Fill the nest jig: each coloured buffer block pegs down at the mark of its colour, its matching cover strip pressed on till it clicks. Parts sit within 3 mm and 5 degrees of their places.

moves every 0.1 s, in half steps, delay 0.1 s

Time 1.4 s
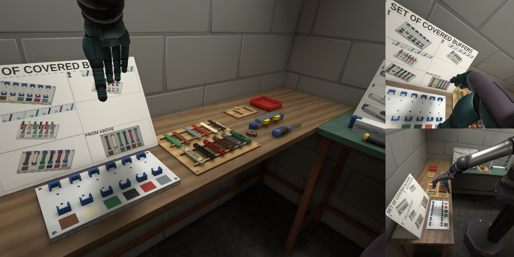C526 R455530361500600500471500596096t515488623i521606624m504606625r487607622l472604602e517440274

R516498485500506500500 B512495508
R516498483 B513494508
R515498481500504500500 B513494509
R518498482500506500500 B514494510
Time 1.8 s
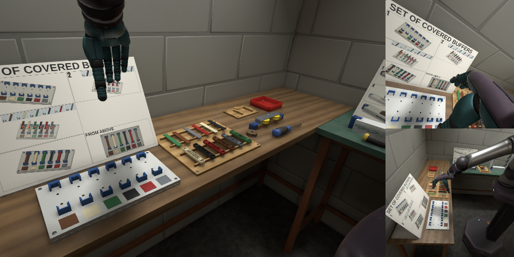C526 R455530362500600500471500596096t515488623i521606624m504606625r487607622l472604602e518439276

R517498480500506500500 B514494510
R517498478500506500500 B515493510
R519498480500506500500 B515493510
R519498480500506500500 B516493511
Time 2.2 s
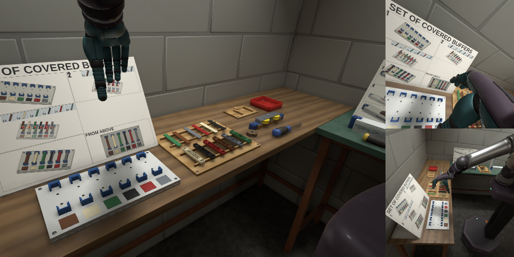C526 R455530362500600500471500596096t515488623i521606624m504606625r487607622l472604602e519438278

R519498480500506500500 B516493511
R519500478500506500500 B516493511
R519498480500506500500 B516493511
R519498478500506500500 B516493511
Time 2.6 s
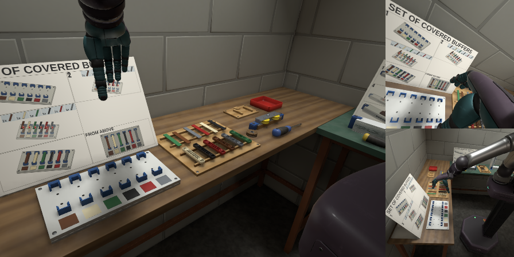C526 R455530362500600500471500596096t515488623i521606624m504606625r487607622l472604602e520438280

R521498479500506500500 B516493511
R519498478500506500500 B516493511
R519498480500506500500 B516493511
R519498480500506500500 B515494511
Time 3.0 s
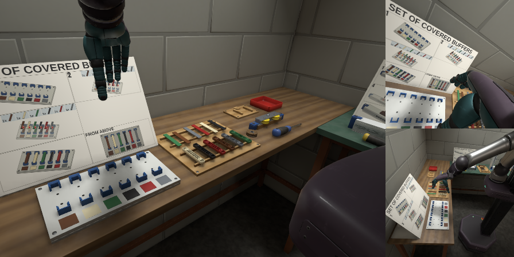C526 R455530363500600500471500596096t515488623i521606624m504606625r487607622l472604602e522437282

R519498480500506500500 B515494510
R519498478500506500500 B515493510
R519498480 B515493510
R517498480500504500500 B514494510
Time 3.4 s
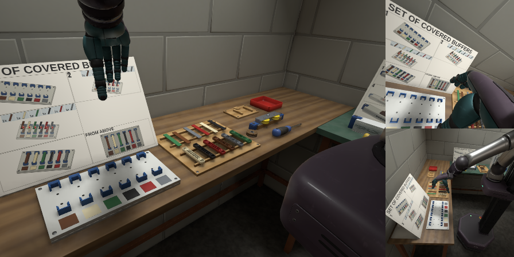C526 R455530363500600500471500596096t515488623i521606624m504606625r487607622l472604602e524437285

R518500482500506500500 B514494509
R515500481 B513494509
R516500485500506500500 B513494509
R516498483 B512495508
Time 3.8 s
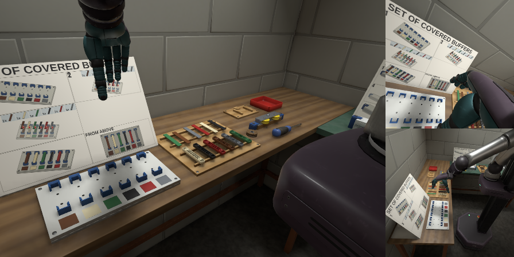C526 R454530363500600500471500596096t515488623i521606624m504606625r487607622l472604602e526436287

R516498485500504500500 B511495508
R514498485500504500500 B510495507
R513498486500504500500 B510496507
R513498488500504500500 B510496506
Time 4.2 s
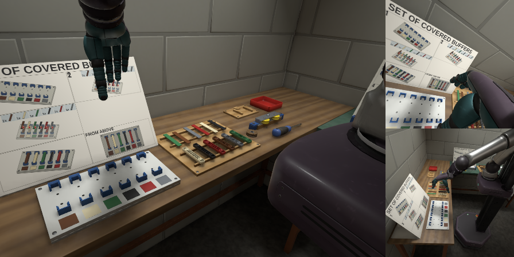C526 R455530363500600500471500596096t515488623i521606624m504606625r487607622l472604602e527436289

R511500488500504500500 B509496506
R512500490 B507497505
R510498491 B506497504
R507498490500502500500 B505497504
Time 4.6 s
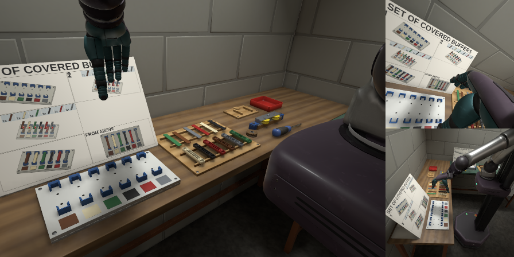C526 R455530363500600500472500596096t515488623i521606624m504606625r487607622l472604602e528436290

R508498493 B505498504
R507498496500502500500 B504499503
R505500496
B501499501
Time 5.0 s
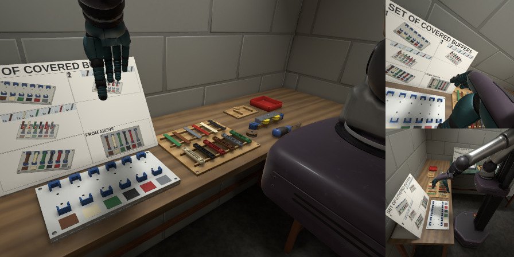C526 R454530363500600500471500596096t515488623i521606624m504606625r487607622l472604602e528436291

hold
R504498499
hold
hold
hold
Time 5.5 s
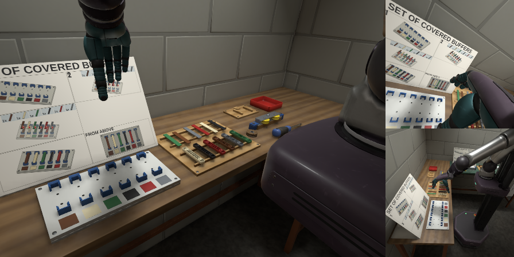C526 R455530362500600500471500596096t515488623i521606624m504606625r487607622l472604602e528436291

Ri501500500r500494501l500499500
Ri502500500m501500500r500467498l502482507
Rm502500500r502438474l505451500
Rm502500500r502445453l507438474
Ri501500500r503470452l505457455
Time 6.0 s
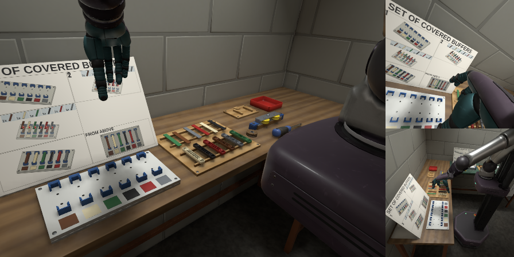C526 R455530362500600500471500596096t515488623i523606624m506606625r489546597l476554601e529436291

Rl503485459
Rl500499480
Rl501500494
R510504505500494500500t500510501i500486501m500489500r500501496l500500498
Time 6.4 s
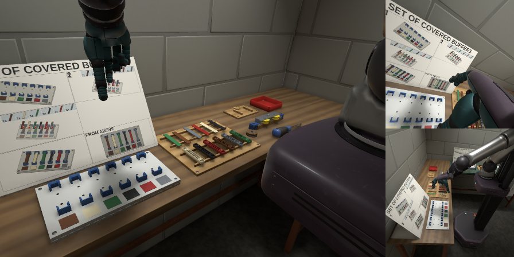C526 R455530362500600500471500596096t515488623i524605624m506606625r490539570l478539561e529436291

R523510516500480500500t500512501i500485501m500488500
R539520526500466500500t500513501i500487500m500488500
R549524534500456500500t500512500i500489500m500488500
R554528536500452500500t500513500i500488500m500488500
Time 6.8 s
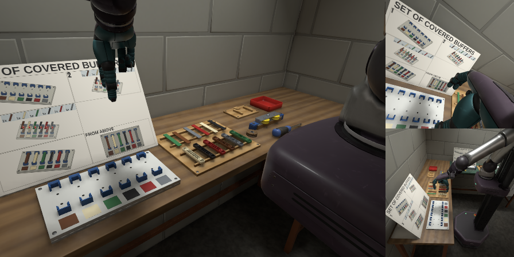C526 R458532365501600500461500592076t515501624i524589625m506593625r490540566l478539560e530434294

R556528536500450500500t500512500i500488500m500488500
R556528536500450500500t500511500i500488500m500488500
R556528534499452502500t500510500i500488500m500488500
R551524531499454502500t500510500i500489500m500488500
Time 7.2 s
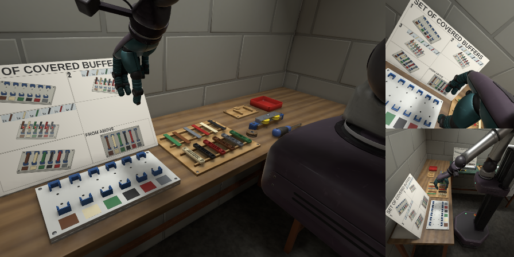C526 R466537371501600500438501578045t515516624i524574626m506577625r490540566l478539560e536427307

R543520527501462502500t500509500i500494500m500493500
R536514523501466502500t500508500i500497500m500495500
R533514520501470502500t500504500m500496500
R531512520500472500500i500498499m500498499
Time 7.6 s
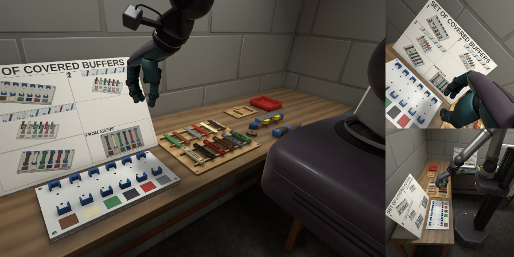C526 R473541375501600500421500562025t515527625i524565626m506567626r490540566l478539560e544423327

R531512520500474500500t501511497i499494498m500494498r500500498l501501498
R530512518500476500500t500501500i500501500m500499500r501500500l501500500
R530514518501476502500i500502501
R530514518499474502500m500502501r500500501
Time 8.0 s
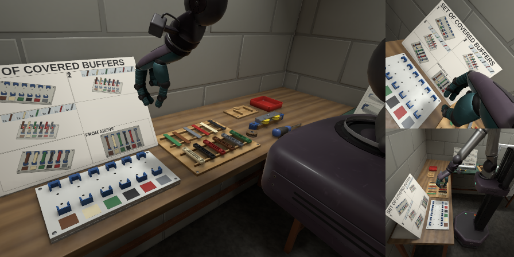C526 R478544379501600500413501550019t515530624i523564625m506564625r491540566l479539559e551423340

R533516520499472502500
R533516522499470502500
R536520525500466500500
R541524528500460500500
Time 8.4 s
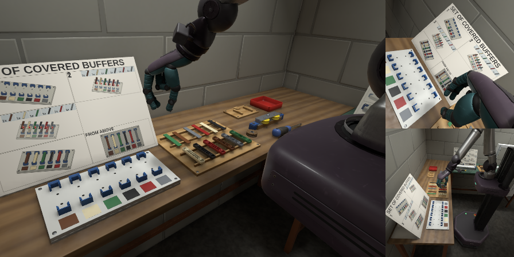C526 R483547382501600500406501535022t515528625i523565626m506565625r490540566l479539560e561426356

R547528532501456502500e610564626
R550532535499452502500e620580625
R552534535499450502500e621594617
R549538534499450502500
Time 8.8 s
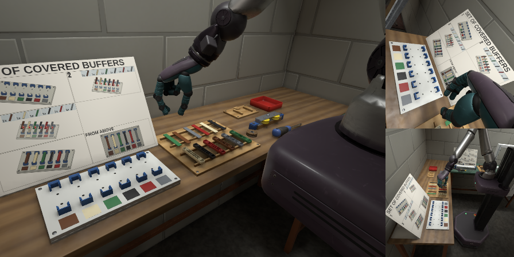C526 R490552387501600500401501511022t515528625i523565626m506565625r490540566l479539560e577437375

R547540532501450502500
R546544530501450502500
R543548527501448502500
R541552526500448500500
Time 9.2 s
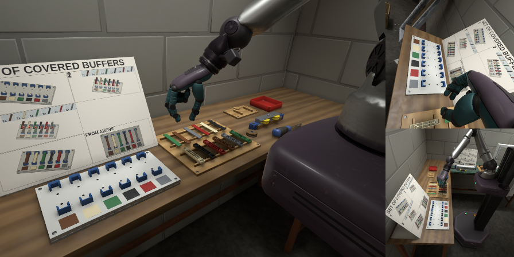C526 R496558391500600500401500487022t515528625i523565626m506565625r490540566l479539560e590450386

R536556523500450500500
R531560520500450500500
R525564516500450500500
R520566511500450500500
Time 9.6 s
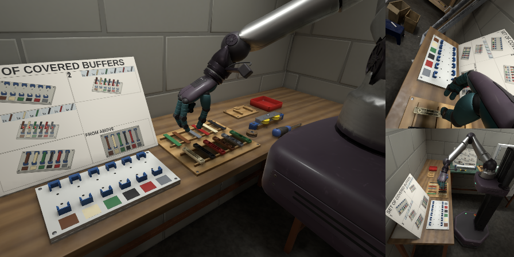C526 R502567395500600500408500460022t515528625i523565626m506565625r490540566l479539560e599467395

R514568506500454500500
R507566502500466500500
R504558501500478500500
R502538499
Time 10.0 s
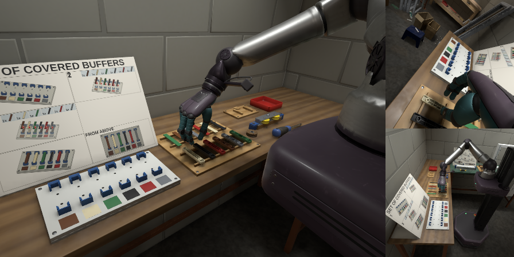C526 R504578397500600500420500440022t515528625i523565626m506565625r490540566l479539560e599481401

R501520498
hold
hold
hold
